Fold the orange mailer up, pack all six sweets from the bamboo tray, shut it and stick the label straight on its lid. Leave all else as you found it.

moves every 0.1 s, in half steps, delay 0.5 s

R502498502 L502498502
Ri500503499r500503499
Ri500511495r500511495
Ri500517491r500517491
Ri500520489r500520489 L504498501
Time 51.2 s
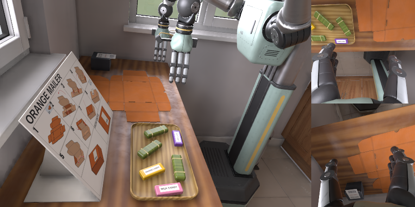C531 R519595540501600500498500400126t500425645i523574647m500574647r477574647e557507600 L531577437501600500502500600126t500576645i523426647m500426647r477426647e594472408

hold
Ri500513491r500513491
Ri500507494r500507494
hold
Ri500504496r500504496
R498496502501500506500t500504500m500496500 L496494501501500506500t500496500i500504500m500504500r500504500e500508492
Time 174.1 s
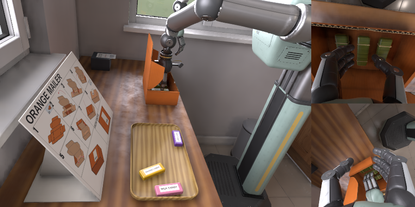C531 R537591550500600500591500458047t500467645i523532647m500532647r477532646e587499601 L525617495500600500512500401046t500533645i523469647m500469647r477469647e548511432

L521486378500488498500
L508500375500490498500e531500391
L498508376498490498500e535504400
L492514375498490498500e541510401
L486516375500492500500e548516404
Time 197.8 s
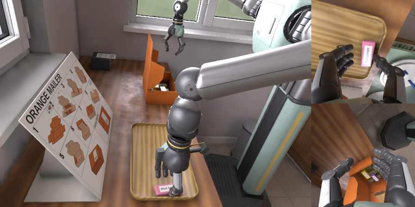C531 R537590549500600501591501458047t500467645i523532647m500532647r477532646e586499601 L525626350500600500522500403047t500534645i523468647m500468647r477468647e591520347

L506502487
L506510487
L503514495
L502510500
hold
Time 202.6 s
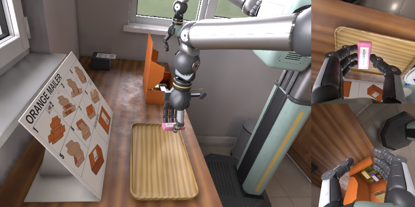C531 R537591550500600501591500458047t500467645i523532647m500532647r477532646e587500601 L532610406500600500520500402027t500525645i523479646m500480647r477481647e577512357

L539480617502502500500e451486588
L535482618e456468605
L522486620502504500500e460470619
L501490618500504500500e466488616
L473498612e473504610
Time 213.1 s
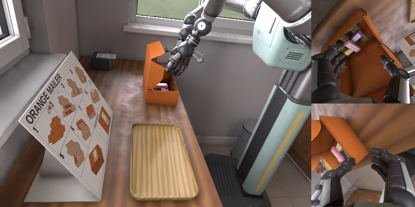C531 R538616533473583452547555569040t500470645i523528647m500528647r477528646e604520616 L532594485456590495446469422091t500554645i523447647m500446647r477446647e558481433

L504412457500506480500e530448407
L480406455502508475500e530460405
L457410467501508473500e526474428
L433426492501508471500e510490478
L415446515501510471500e493504528
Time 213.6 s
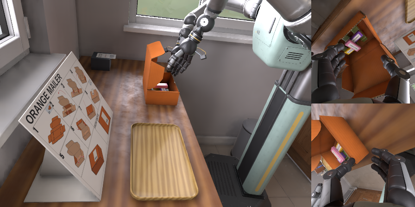C531 R538616533473583452547555569040t500470645i523528647m500528647r477528646e604520616 L536586483458591495444470422092t500555646i523447647m500446647r477446647e562474426

L405472527499508474500e481516562
L410492528500506478500e478526581
L429504523499504486500
L452512515501504494500
L481522506
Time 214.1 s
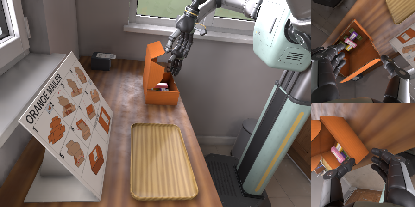C531 R538616533473583452547555569040t500471645i523528647m500528647r477528646e603520616 L526564476481598499433486427092t500555646i523447647m500446647r477446647e566468414

L498532498500500500500
L506534497500498498500
L506534499502498498500
L510534500501498494500
L514534499502496489500
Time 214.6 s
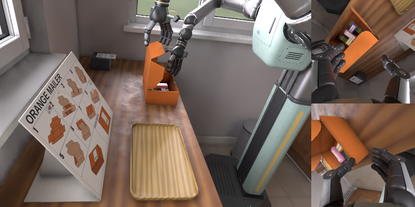C531 R538616533473583452547555569040t500470645i523528647m500528647r477528646e604520617 L507564483497600499428497430092t500555646i523447647m500446647r477446647e561474429

L514534498502492487500
L513532496500488490500
L526528495498482498500
L536520498497480507500
L526510497499488506500
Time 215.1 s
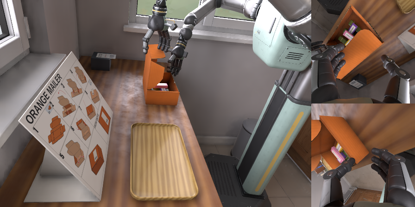C531 R538616533473583452547555569040t500470645i523528647m500528647r477528646e604520616 L509573483501600500429501429092t500555646i523447647m500446647r477446647e558480429

hold
Lt500500499r500502500
L502500498498498500500
hold
Rt500507499
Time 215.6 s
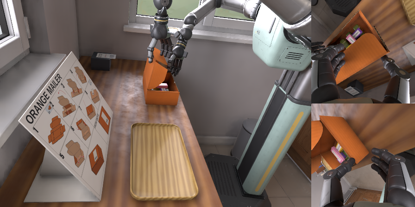C531 R538616533473583452547555569040t500470645i523528647m500528647r477528646e604520617 L516580483504600500440503420091t500555645i523447647m500446647r477445647e556483424

L502502498r500503501
L506504499499500504500
L510504498499500506500
L512504498499500506500r500504501
L512506498499500506500r500504500
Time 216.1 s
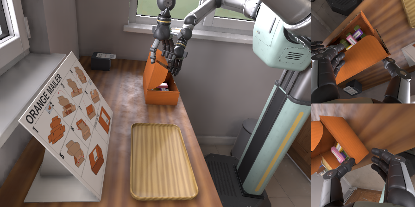C531 R538616533473583452547555569040t500470645i523528647m500528647r477528646e604520617 L516580483503600500440502420092t500556645i523447647m500446647r477445646e556483424

L510506500499498508500
L512506500499498508500
L512506500499500506500t500499501
L510508500499500506500t500498501
L510508500499500506500
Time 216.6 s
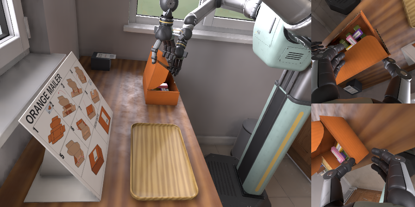C531 R538616533473583452547555569040t500470645i523528647m500528647r477528646e604520617 L518581483499600500440499420092t500556644i523447647m500446647r477445647e556483422

L512508498499498506500
L512508498499498506500
L512508498499500508500t500497501
L510508498499500506500e503494506
L510510498499498506500e501496508
